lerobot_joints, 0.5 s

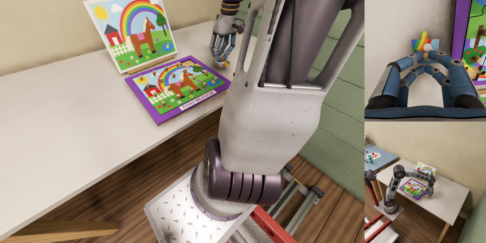R joints 42 14 105 0 61 -125, 674 -328 43, -1 0 -100, 12 99 0, 8, tips 19 -11 146, 18 13 146, -18 5 146, -18 -7 146. Torso joints 124. Base. Camera 302 146 328, 49 -36 -79, -59 -81 0
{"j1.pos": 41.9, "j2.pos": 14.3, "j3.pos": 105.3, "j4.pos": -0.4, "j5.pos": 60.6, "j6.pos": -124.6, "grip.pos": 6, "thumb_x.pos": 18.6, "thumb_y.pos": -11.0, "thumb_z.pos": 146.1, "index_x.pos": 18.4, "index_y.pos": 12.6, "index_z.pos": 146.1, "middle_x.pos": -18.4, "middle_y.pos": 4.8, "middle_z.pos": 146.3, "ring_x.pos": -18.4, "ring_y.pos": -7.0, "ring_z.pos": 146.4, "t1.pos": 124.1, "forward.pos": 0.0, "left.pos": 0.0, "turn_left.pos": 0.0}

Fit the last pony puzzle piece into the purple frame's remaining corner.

{"j1.pos": 36.5, "j2.pos": 12.7, "j3.pos": 101.9, "j4.pos": 0.0, "j5.pos": 65.6, "j6.pos": -78.5, "grip.pos": 0, "thumb_x.pos": 18.6, "thumb_y.pos": -6.3, "thumb_z.pos": 144.3, "index_x.pos": 18.4, "index_y.pos": 4.7, "index_z.pos": 142.9, "middle_x.pos": -18.4, "middle_y.pos": -3.4, "middle_z.pos": 142.4, "ring_x.pos": -18.4, "ring_y.pos": 0.3, "ring_z.pos": 143.1, "t1.pos": 124.1, "forward.pos": 0.0, "left.pos": 0.0, "turn_left.pos": 0.0}
